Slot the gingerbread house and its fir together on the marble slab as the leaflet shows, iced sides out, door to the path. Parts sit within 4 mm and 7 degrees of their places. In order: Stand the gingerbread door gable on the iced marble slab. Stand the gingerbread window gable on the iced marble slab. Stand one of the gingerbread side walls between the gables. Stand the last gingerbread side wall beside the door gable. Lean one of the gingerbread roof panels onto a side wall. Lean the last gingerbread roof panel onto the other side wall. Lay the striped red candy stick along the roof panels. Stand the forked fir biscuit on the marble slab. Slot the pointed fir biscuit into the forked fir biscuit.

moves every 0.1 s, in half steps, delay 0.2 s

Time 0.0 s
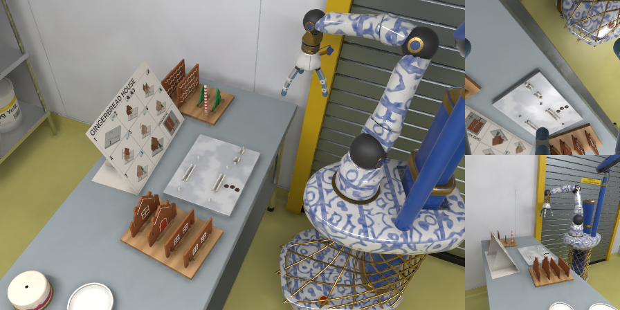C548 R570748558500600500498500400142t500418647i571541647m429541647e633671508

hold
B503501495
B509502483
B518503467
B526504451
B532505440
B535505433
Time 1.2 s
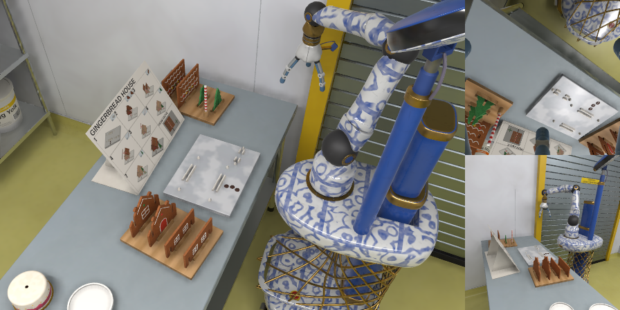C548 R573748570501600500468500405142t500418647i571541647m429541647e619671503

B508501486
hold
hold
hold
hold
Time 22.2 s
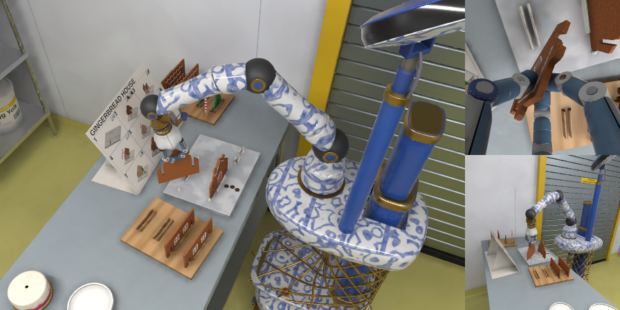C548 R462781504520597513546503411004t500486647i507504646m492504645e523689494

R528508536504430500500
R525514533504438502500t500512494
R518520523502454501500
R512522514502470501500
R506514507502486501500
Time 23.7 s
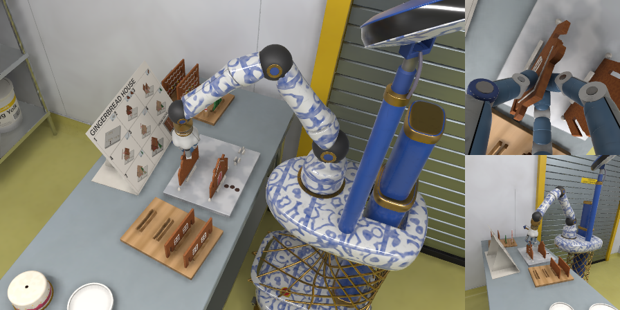C548 R470788515504596526593506464004t500486647i506504646m492504645e534680498

R500510500
R500510500
R500510500
R500510500
R500508500
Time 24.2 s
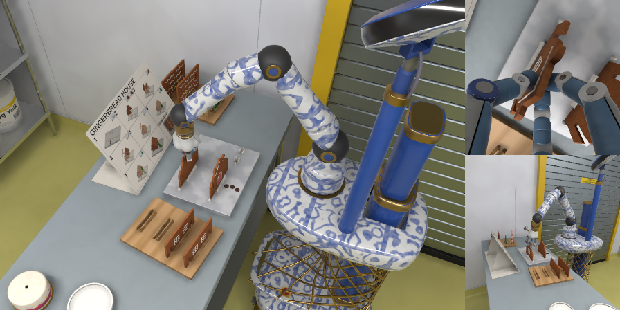C548 R470791516502596527593508465004t500486647i506504646m492504645e533681498

R502506501
R500498500i496492496m501494498
R500498500
hold
hold
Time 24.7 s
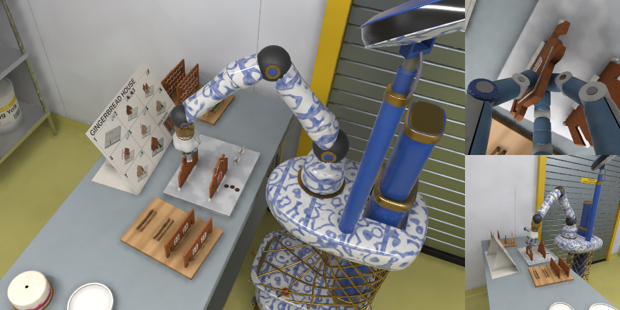C548 R470792516502596527593508465004t500486647i506504646m492504645e533681498

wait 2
Rt500506497i498496498m501497499
Rt500500499i499500500m501500500
Rt500499500i501500500m499500500
Rt500499500i502501500m498501500
Rt500498500i503501500m497501500
Rt500498500i503501500m497501500
Rt500493499i510505500m492504500
Rt500495499m493504501
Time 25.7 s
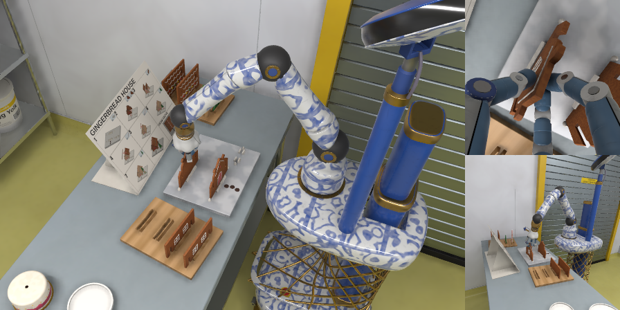C548 R470792516502596527593508465008t500484647i508506646m491505645e533681498

Rt500498499
Ri504501501
Rt500501500
hold
hold
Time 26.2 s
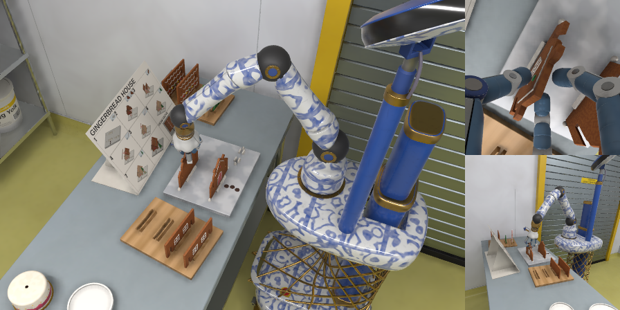C548 R470792516502596527593508465024t500479646i517510646m483509646e533681498

hold
R500476500
R502452496t500497500i503502500m496502500
R501426483497502501500t500491500i507505500m491505500
R499420462496502500500i508505500m491505500
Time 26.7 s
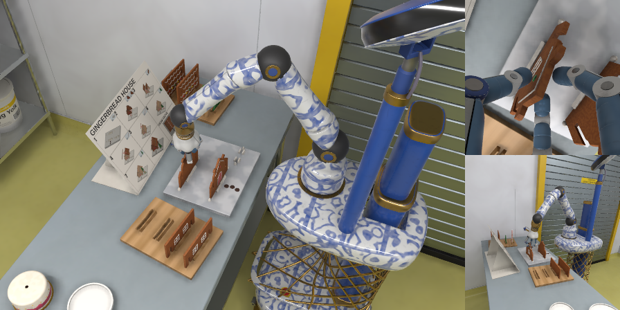C548 R470790516502596527593508465024t500479646i518510647m483509646e533681498

R497452427491504501500
R495494395487506501500
R493518379487508501500t500499500
R495522376487508501500
R495524376484508502500
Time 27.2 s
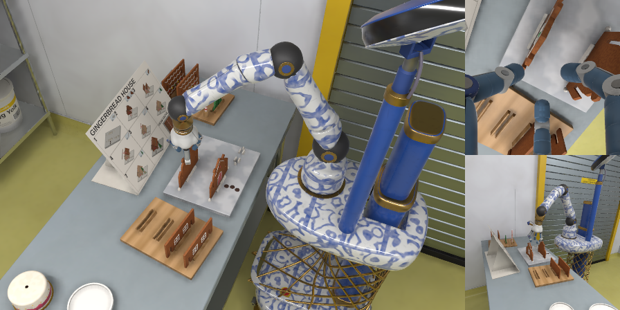C548 R469777501501598521592507462043t500470646i526515647m474515646e539676494

R494524378484508502500
R495526380484508502500
R495526380484508502500
R497530390487508501500
R496534407488506502500
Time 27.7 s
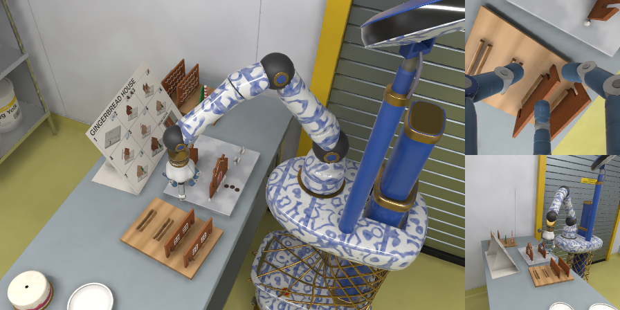C548 R467784468501600509589503455044t500470646i526515647m474515646e533680486

R497534436491504501500
R499528462493502501500
R498516484
R500506496
R500500500
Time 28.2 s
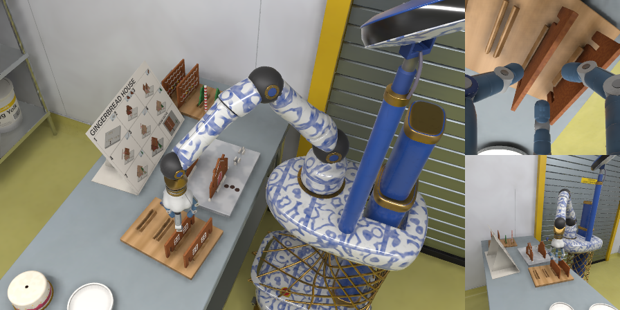C548 R467792447501600500587499450044t500470646i526515647m474515646e526685480

hold
R500502500t500502500i497498500m502499500
R500514500t500504500i495497500m507497500
R500528500502500501500t500504500m508496500
R497538501t500504500i495497500m504498500
R497540501501500503500t500504500i496497500m504498500e487514484
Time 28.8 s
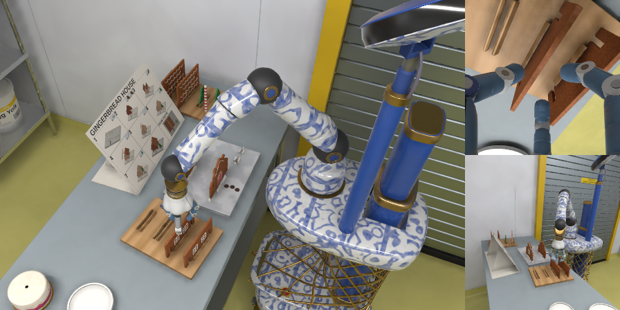C548 R467794446500600499587500450040t500472646i524514647m475514646e525686480

R499536502t500504500e489512484
R501526498502500501500t500501500i498499499m501499500e491510492
R500514500t500504499i493497498m506497498
Rt500501500i498499500m501499500
Rt500504499i495497498m504497498
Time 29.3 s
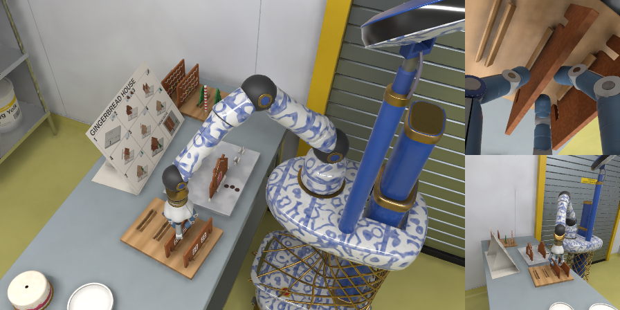C548 R466803446500600501587501450028t500477646i519510647m482511646e522690477

Rt500500501i500500501m499500501
Rt500503501i497498501m502499501
Rt500503501
Rt500505500i496498500m503498500
Rt500505500i495497500m504498500
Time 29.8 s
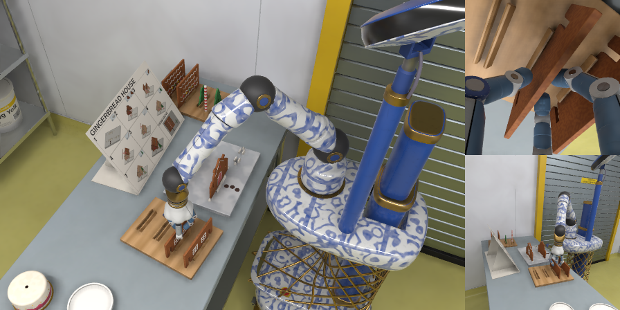C548 R466804446500600501587501450020t500480647i514508647m484509646e522690477

Rt500505500i495497500m504498500
Rt500505500i496497500m504498500
Rt500500499i495497499m504498500
Rt500499499i494496499m504497500
Rt500503499i497498499m501499500
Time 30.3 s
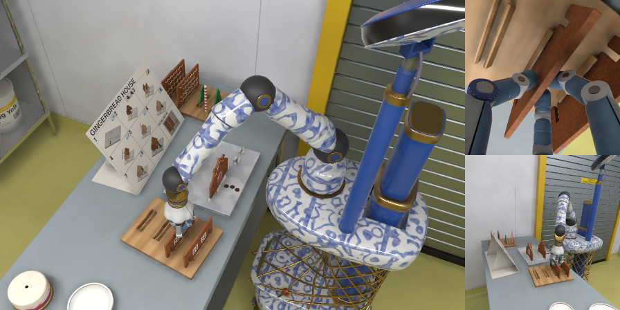C548 R466804446500600501587501450010t500486647i510506648m489507647e522690477

Rt500507498i495496496m504497497
Rt500511496i492494494m507496495
Rt500511495i489492492m510494493
Ri490492493
Rm508494495
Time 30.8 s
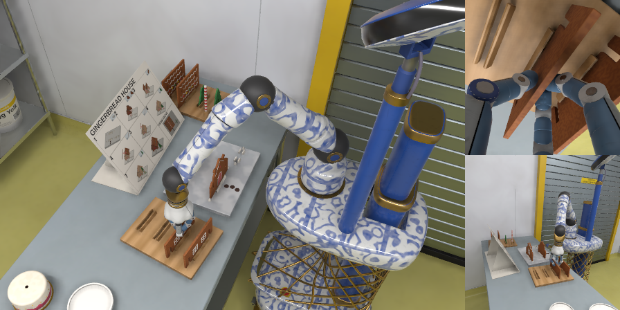C548 R466804446500600501587501450004t500487647i506505646m492506646e522690477

Rm507494495
hold
R500494500
R502474501
R501452507500506500500
R506446535500530500500
R513450566502556501500
R518456584503570499500
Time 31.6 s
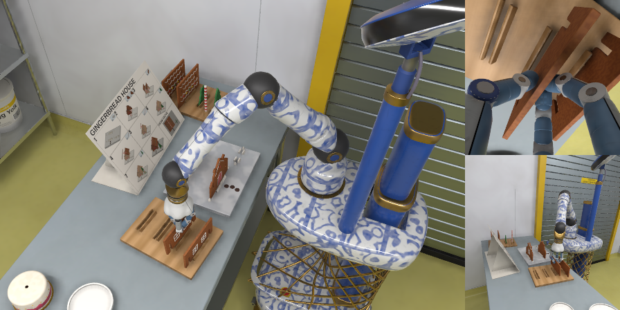C548 R466797447499600501585501447003t500487647i506505646m493505645e524688478

R520460589503574499500
R520462591503576499500
R520460591504578500500
R518462590504578500500
R518466590504576502500
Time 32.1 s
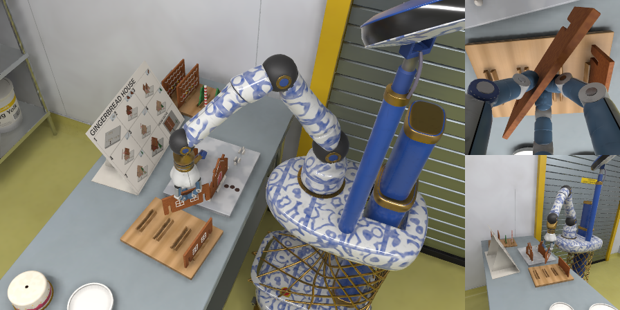C548 R471786470500600503535503406003t500487647i506505646m493505645e535678483

R517472586504572502500
R516478579504564502500
R511494559504548500500
R508508538503532499500
R504510517502516501500
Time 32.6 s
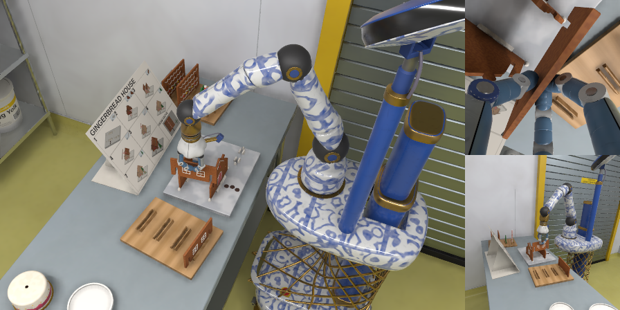C548 R476779492501600505471505404003t500487647i506505646m493505645e544673487

hold
hold
R500500500
R500500500501500498500
R501502503502498496500
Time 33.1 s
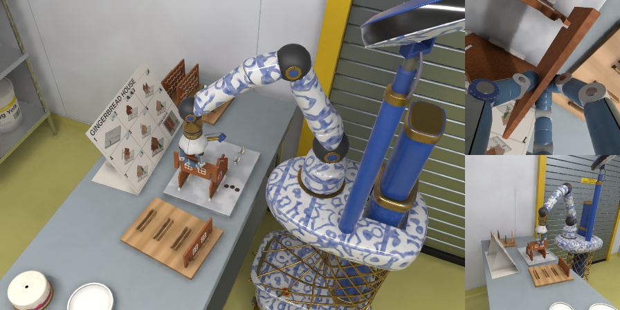C548 R477781495501600506462506408003t500487647i506505646m493505645e544673488

R499506506500498496500
R501508509501498494500
R501510507
R501510503502498496500
R501510503
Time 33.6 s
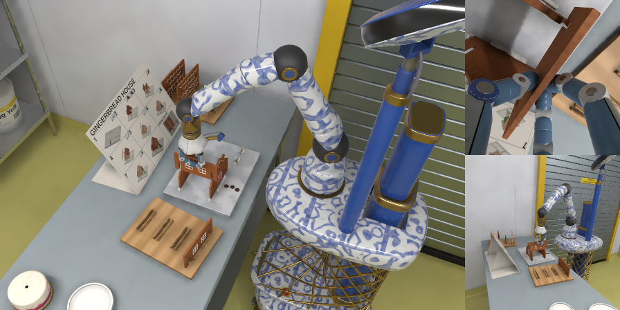C548 R477782497505600507463508407003t500487647i506505646m493505645e542674488

R499510502
R500510500
R500510500
R500510500
R500512500
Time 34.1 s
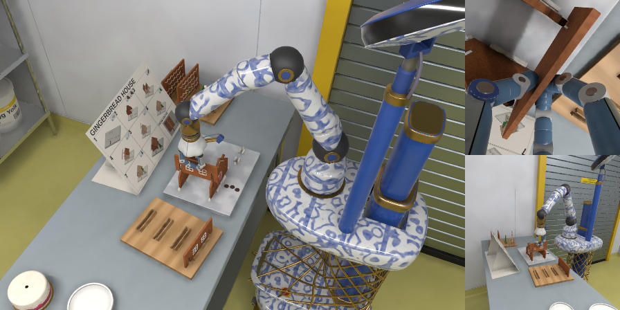C548 R477785497506600507464509407003t500487647i506505646m493505645e540675489

R500510500
R500510500
R502510501
R500512500
R500512500
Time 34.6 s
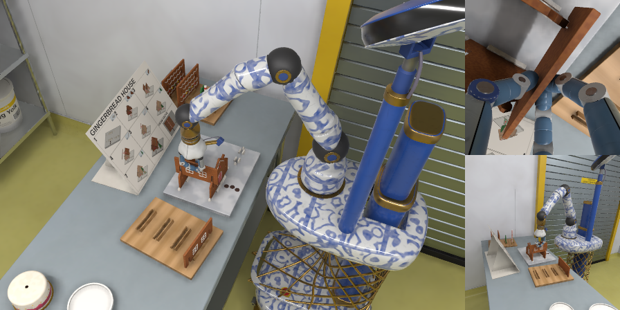C548 R477788497506600507464509407003t500487647i506505646m493505645e538676489

R500510500
R502510501
R500510500
R500510500
R500510500
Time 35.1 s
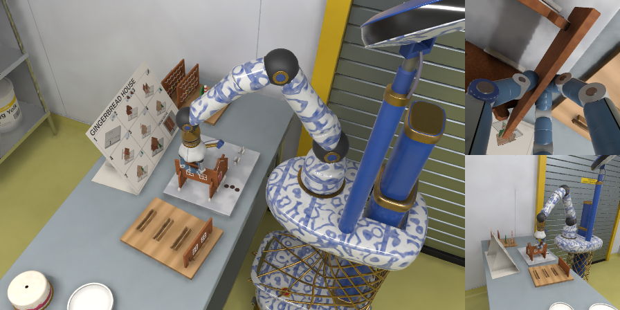C548 R477791497506600507464509407003t500487647i506505646m493505645e536677489

R500510500
R500510500
R500512500
R501512503
R499510502
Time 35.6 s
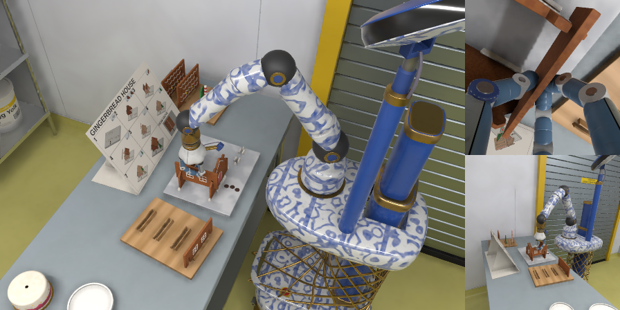C548 R477794497506600507464509407003t500487647i505505646m493505645e535678489

R500510500
R500512500
R502512501e494504493
R502510501
R500510500
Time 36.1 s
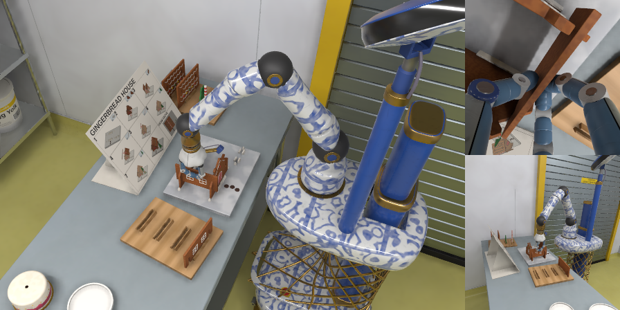C548 R477797497506600507464509407003t500487647i505505646m493505645e533680489

R499510502
R499510502
R502510501
R502512501
R500512500
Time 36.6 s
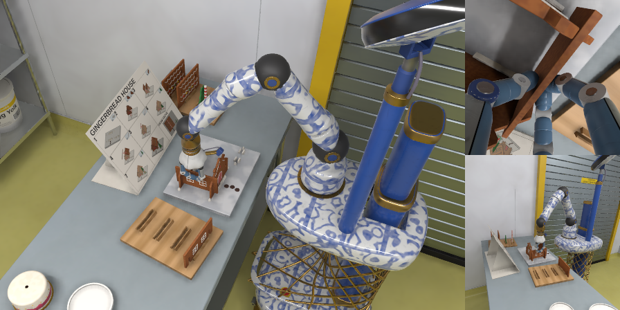C548 R477800497506600507464509407003t500487647i505506646m493505645e531681488

R499512502
R499510502
R502508501
R500496500
R499494502
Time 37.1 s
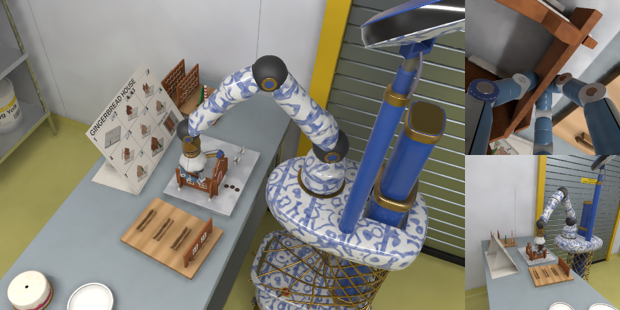C548 R477803497506600507464509407003t500487647i505506646m493505645e530682488

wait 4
Rt500506497i495495496m505497497
Rt500501500i499499500m501499500
Rt500499500i501500500m499500500
Rt500498500i501500500m498500500
Rt500498499i502500499m498500499
Rt500497500i502501500m497501500
Rt500493500i511504500m492503500
Rt500495500i513504500m490504501
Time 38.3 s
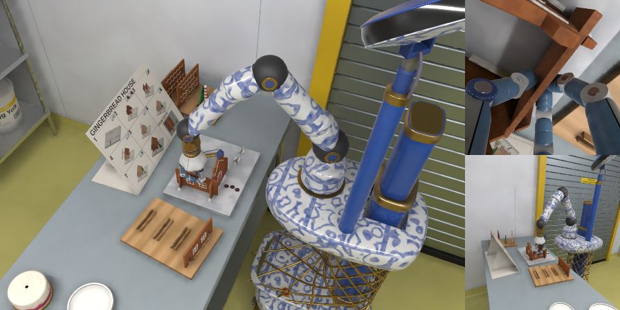C548 R477803497506600507464509407008t500485647i507507646m491507645e530682488

Ri511503500m492503501
Ri504501500m496501501
Rm499500501
hold
hold
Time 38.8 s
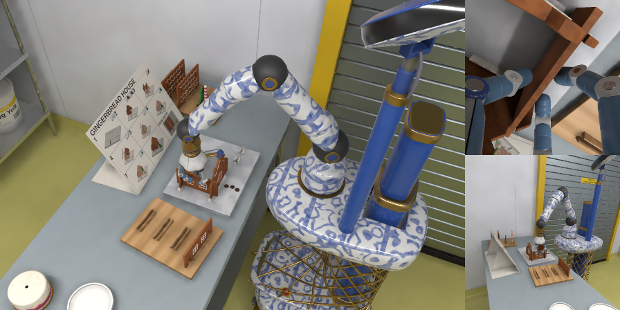C548 R477803497506600507464509407026t500480647i518511646m482510646e530682488

R501478498
R501454492500496500500t500497500i503501501m498501500
R503436467497478501500t500491500i507504501m493504500
R505434439496458500500t500491500i508504501m492505500
R506454409494438498500
R509480388493424497500i503502500
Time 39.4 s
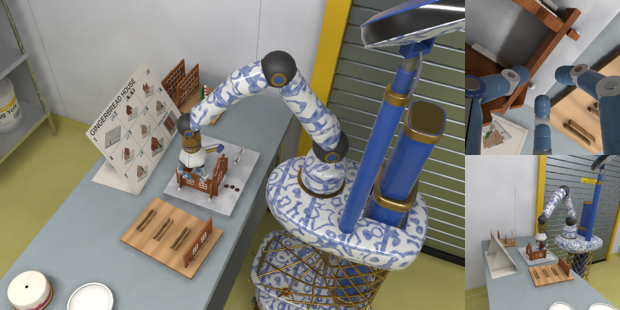C548 R477793493504600507474508404034t500474647i522512647m479512647e535678488

R511496378492418499500
R511498378494416499500
R511500378494416499500
R510502380493418501500
R511508389495426502500
